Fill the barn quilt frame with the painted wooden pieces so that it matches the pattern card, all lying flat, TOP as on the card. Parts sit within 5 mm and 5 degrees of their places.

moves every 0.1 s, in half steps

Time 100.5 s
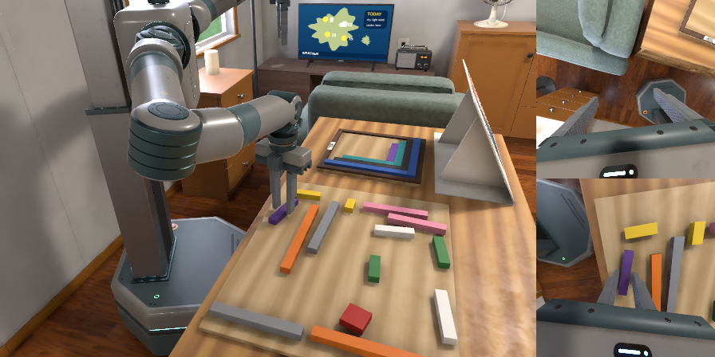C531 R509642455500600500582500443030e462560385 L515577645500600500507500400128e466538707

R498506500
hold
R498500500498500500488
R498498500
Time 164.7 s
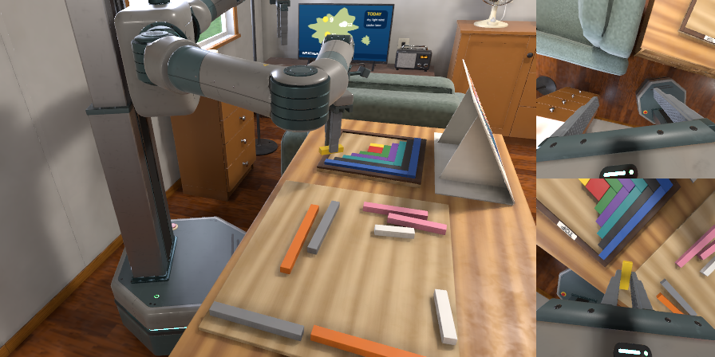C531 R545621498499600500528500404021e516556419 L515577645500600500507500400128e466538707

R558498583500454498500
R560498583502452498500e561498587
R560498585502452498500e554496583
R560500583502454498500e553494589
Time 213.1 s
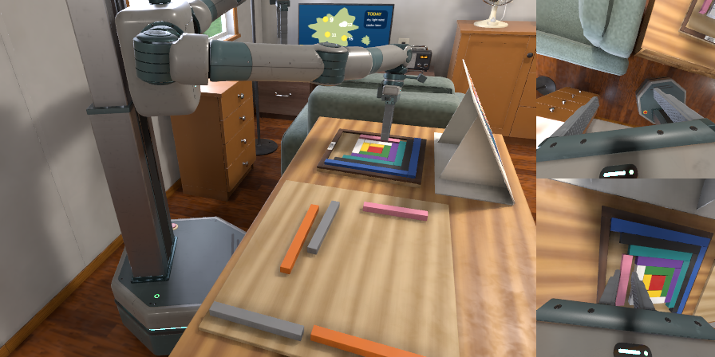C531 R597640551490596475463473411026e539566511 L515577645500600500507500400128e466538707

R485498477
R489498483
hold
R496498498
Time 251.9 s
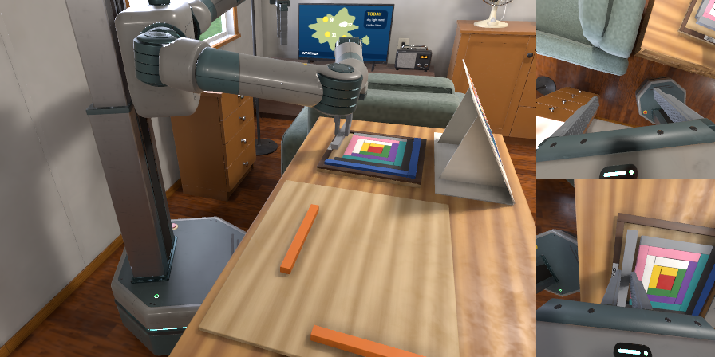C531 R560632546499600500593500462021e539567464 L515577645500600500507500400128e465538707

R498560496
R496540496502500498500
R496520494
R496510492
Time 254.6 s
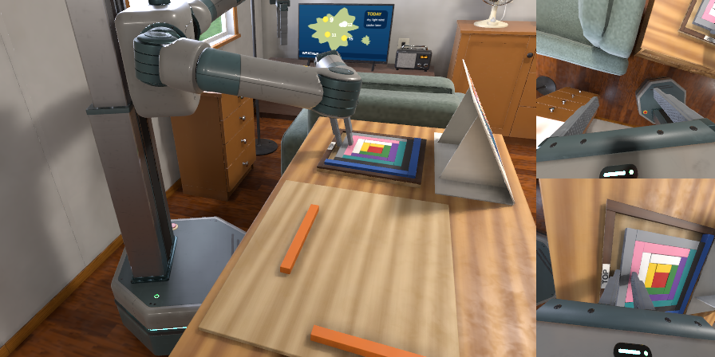C531 R563640543524596490589474464026e539570465 L515577645500600500507500400128e465538707

R490488503500502502500
R492468502504506506500
R491450478507512510500
R489444436511520511500
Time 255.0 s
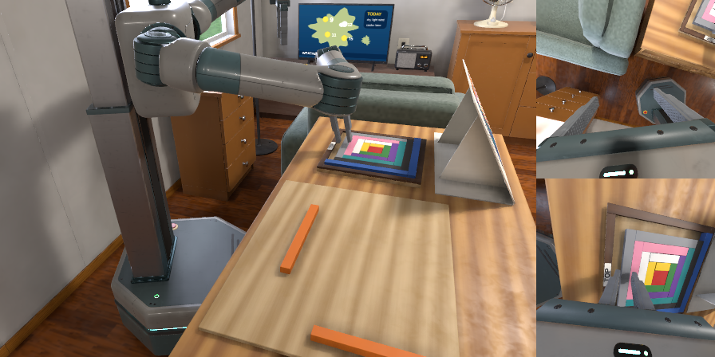C531 R562636543521597491589477461026e539568464 L515577645500600500507500400128e465538707

R485452397511526511507
R481464371511528511500
R481476363511530511500e445486373
R481484361509530514500
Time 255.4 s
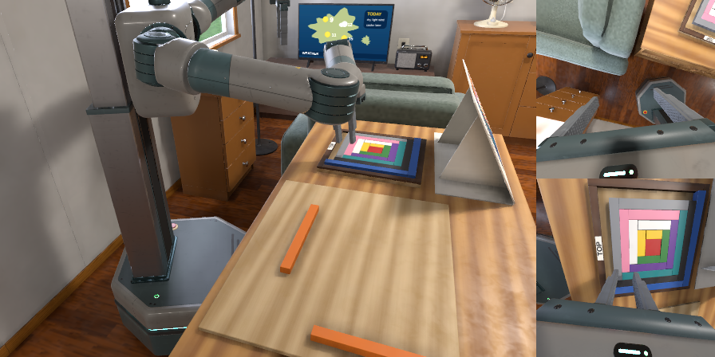C531 R560629523514599495583486446033e532565444 L515577645500600500507500400128e465537707

R481490363509532514500
R481496361507530514500
R481498361507530514500
R481498359507530514500
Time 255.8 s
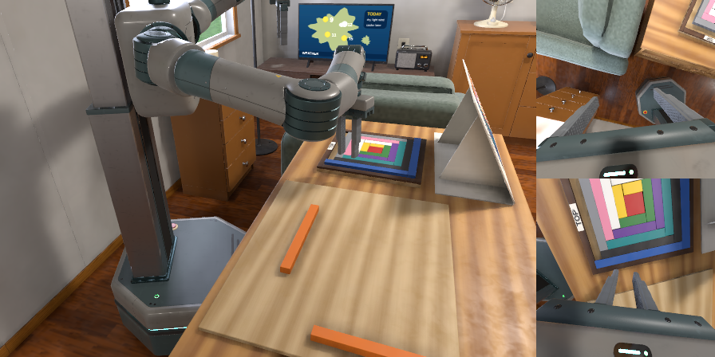C531 R557628499505600498572495431033e519564423 L515577645500600500507500400128e465537708

R481498361505532512500
R483500359502532506500
R485498361500530502500e414486424
R485498361500530500500e410486429
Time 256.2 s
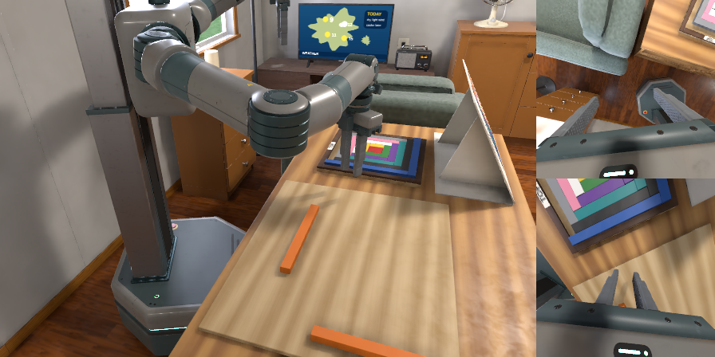C531 R554629475500600500558500418033e503563407 L515577645500600500507500400128e465537708

R485498361500530500500e413482436
R485498359500530500500
R487498358498530500500
R485498359498530500500
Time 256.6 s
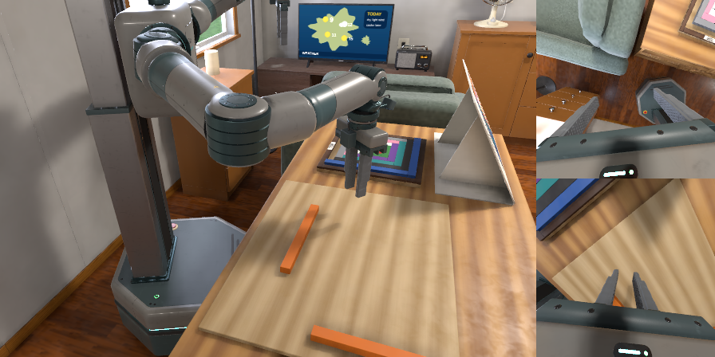C531 R552628450500600501542501409033e487560395 L515577645500600500507500400128e465538707

R485498361498532500500
R485498361498532500500
R485498361498530500500
R485500361498530500500
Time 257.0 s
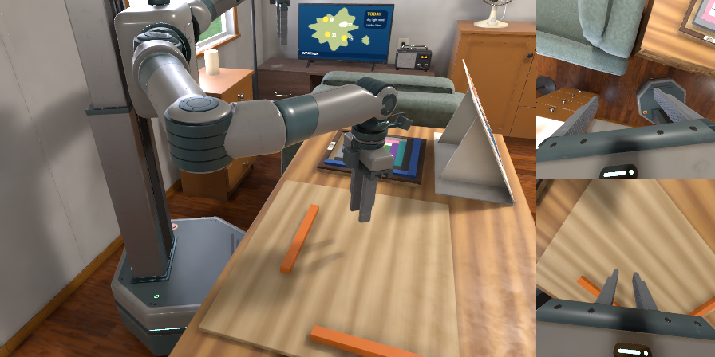C531 R550628429500600500526501403033e474559389 L515577645500600500507500400128e465538707

R485498361500530500500
R487498360500530498500
R485496361498530498500
R485498361498532500500e472488491
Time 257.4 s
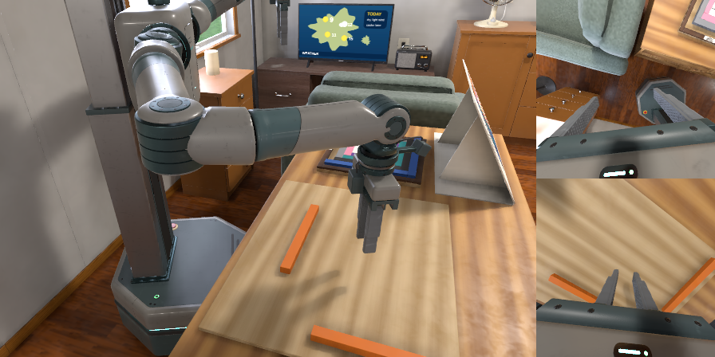C531 R548629402500600501506501400033e464557386 L515577645500600500507500400128e465538707

R485498361498532500500
R487500360498530500500
R485502363498530500500
R485502367498530498500
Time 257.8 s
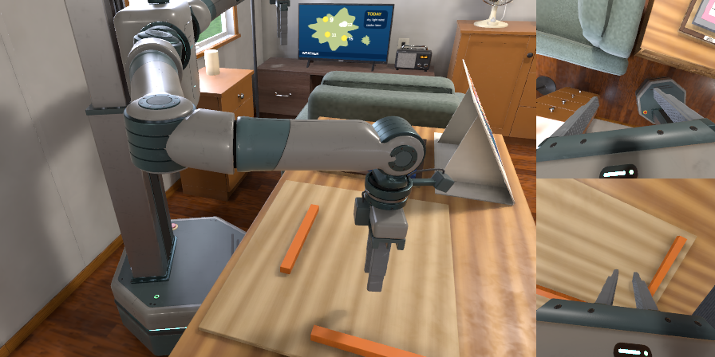C531 R546629377499600501487501401033e462556385 L515577645500600500507500400128e465537708

R486504381498530498500
R489504396496530498500
R492504420496528500500
R495504444498522500500
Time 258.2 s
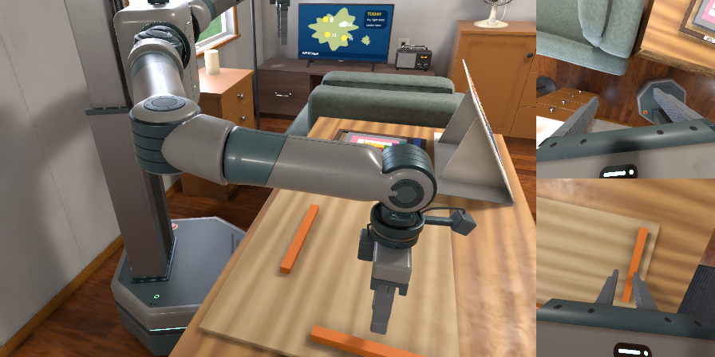C531 R544630358500600501469501405033e464557386 L515577645500600500507500400128e465537708

R496502466498514500500
hold
hold
hold
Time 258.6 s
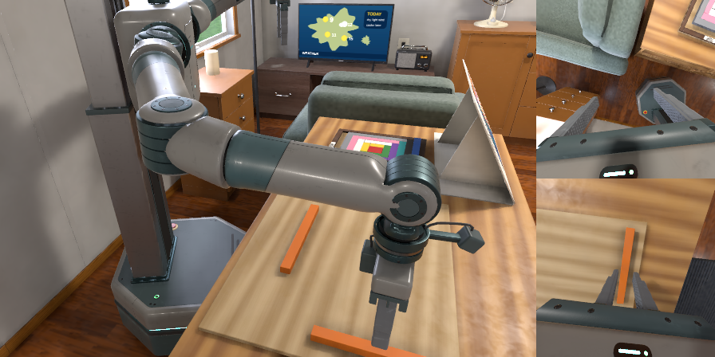C531 R544631353500600501464501407033e466557386 L515577645500600500507500400128e465537708

hold
hold
hold
R500496504
hold
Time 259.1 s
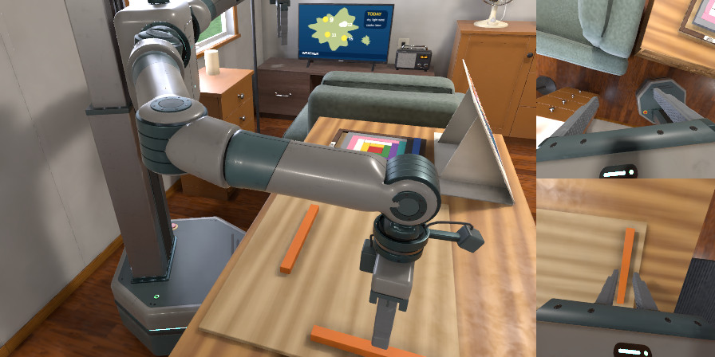C531 R544631353500600500464500407033e466557386 L515577645500600500507500400128e465537708

hold
hold
hold
R498520504500498500500
R498544506
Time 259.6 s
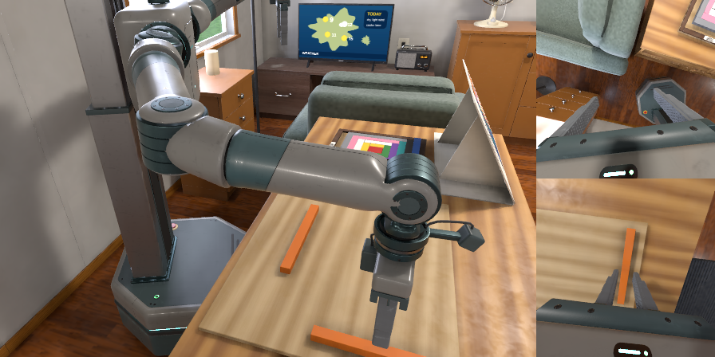C531 R544631354500600500464500407033e466558386 L515577645500600500507500400128e465537708

R498554506
R500548504
R500532502
R498522502
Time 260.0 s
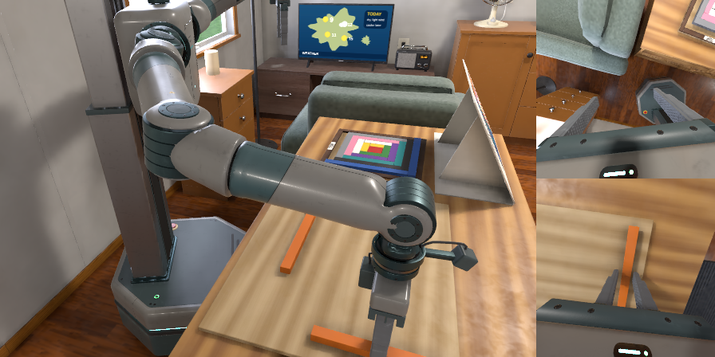C531 R544640354499600500465500406033e467560387 L515577645500600500507500400128e465537708

hold
hold
hold
R498498500500500500485
